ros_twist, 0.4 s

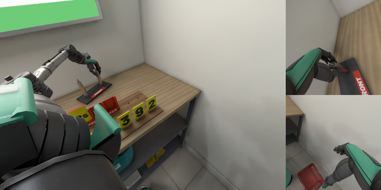R 248 -291 387, 0 0 -100, 99 17 0, 96, tips 15 -12 123, 21 106 124, 4 106 125, -13 107 122, -28 104 102. L 305 814 114, -1 0 -100, -89 -45 0, 10, tips 30 -36 122, 24 -66 125, 5 -56 123, -10 -43 56, -22 -41 51. Base. Head 48 36. Camera 115 66 479, 46 60 -65, 74 -67 -10

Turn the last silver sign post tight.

right_twist: {linear: {x: 0.000, y: 0.000, z: 0.000}, angular: {x: 0.00, y: 0.00, z: 0.00}}
right_gripper: {position: 0.096}
right_thumb: {thumb_x: 0.000, thumb_y: 0.000, thumb_z: 0.000}
right_index: {index_x: 0.000, index_y: 0.000, index_z: 0.000}
right_middle: {middle_x: 0.000, middle_y: 0.000, middle_z: 0.000}
right_ring: {ring_x: 0.000, ring_y: 0.000, ring_z: 0.000}
right_little: {little_x: 0.000, little_y: 0.000, little_z: 0.000}
left_twist: {linear: {x: 0.000, y: 0.001, z: 0.002}, angular: {x: 0.02, y: 0.00, z: -0.22}}
left_gripper: {position: 0.000}
left_thumb: {thumb_x: 0.015, thumb_y: 0.049, thumb_z: 0.031}
left_index: {index_x: 0.006, index_y: -0.031, index_z: 0.013}
left_middle: {middle_x: 0.000, middle_y: -0.012, middle_z: 0.008}
left_ring: {ring_x: 0.000, ring_y: 0.000, ring_z: 0.000}
left_little: {little_x: 0.000, little_y: 0.000, little_z: 0.000}
cmd_vel: {linear: {x: 0.000, y: 0.000}, angular: {z: 0.000}}
head: {pan: 0.00, tilt: 0.00}
